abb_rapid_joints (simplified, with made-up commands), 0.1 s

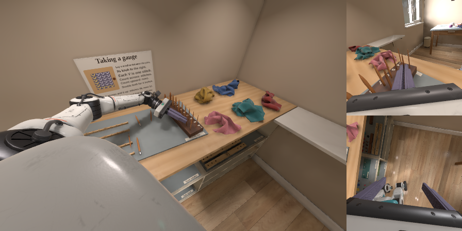R joints 6 114 34 134 -50 92 -109, 274 -280 331, 15 3 -99, -29 -95 -8, 128. L joints 44 63 -60 61 -27 69 -104, 529 329 91, 33 -88 -35, -94 -35 0, 4. Torso joints 387. Base. Head 42 41. Camera 132 57 544, 56 51 -66, 67 -74 0
T_ROB_R: MoveAbsJ [6.2,114.4,33.9,134.2,-49.9,91.5,-109.2], v10, fine, tool0;
T_ROB_R: g_MoveTo 128.0;
T_ROB_L: MoveAbsJ [44.0,63.1,-59.7,61.2,-26.7,69.4,-104.2], v10, fine, tool0;
T_ROB_L: g_MoveTo 3.8;
Set_torso [386.7];
Set_base [0.0,0.0,0.0];
Set_head [42.4,41.2];

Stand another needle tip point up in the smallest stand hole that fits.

T_ROB_L: MoveAbsJ [43.8,62.7,-59.7,60.7,-26.7,69.6,-104.6], v40, fine, tool0;
T_ROB_L: g_MoveTo 14.8;
Set_head [42.3,41.2];
